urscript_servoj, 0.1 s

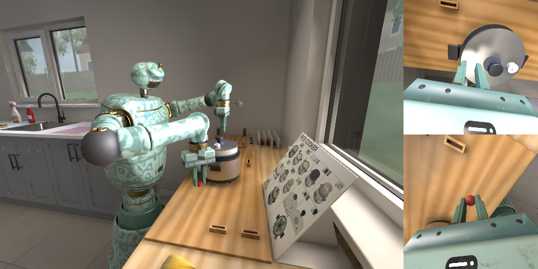R joints 102 59 -88 118 -126 112 77, 451 -262 132, 1 -1 -100, -81 -59 0, 21. L joints 113 28 -81 98 147 -127 -68, 491 102 248, 1 0 -100, -9 -100 0, 20. Torso joints 251. Base. Camera 615 -840 457, -24 94 -24, 97 24 -3
servoj([1.7741, 1.0259, -1.5368, 2.0637, -2.2003, 1.9574, 1.3375]) # right
rq_move(207) # right
servoj([1.9688, 0.4827, -1.4221, 1.7044, 2.5624, -2.2232, -1.1848]) # left
rq_move(208) # left
set_torso([0.251])
set_base([0.000, 0.000, 0.0000])

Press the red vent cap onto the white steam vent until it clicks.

servoj([1.8455, 0.8704, -1.5151, 2.0261, -2.1628, 2.0276, 1.2838]) # right
rq_move(236) # right
servoj([1.9968, 0.6511, -1.4959, 1.7610, 2.5441, -2.1704, -1.0004]) # left
set_base([0.000, 0.000, 0.0002])
